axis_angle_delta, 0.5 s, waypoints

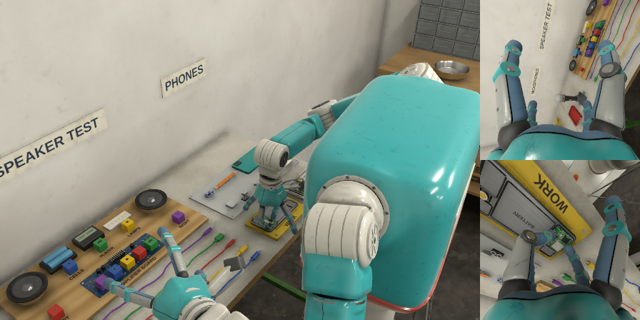R 317 -62 26, 1 -1 -100, 10 100 -1, 23, tips 0 -18 123, 80 0 120, 0 18 123, -80 0 120. L 231 468 349, 87 -38 -30, -48 -80 -38, 126, tips 0 73 123, 73 0 123, 0 -73 123, -73 0 123. Base. Camera -139 823 902, 43 -70 -56, -86 -52 -2

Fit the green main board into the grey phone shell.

right position: 0.1 0.0 -1.0; rotation: 0.05 0.00 -1.00 0.4; gripper: 0.8; thumb: 0.0 0.6 -0.3; index: 0.0 0.0 0.0; middle: 0.0 -0.9 -0.4; ring: 0.0 0.0 0.0
left position: 0.0 0.0 0.0
base: 0.0 0.0 0.0
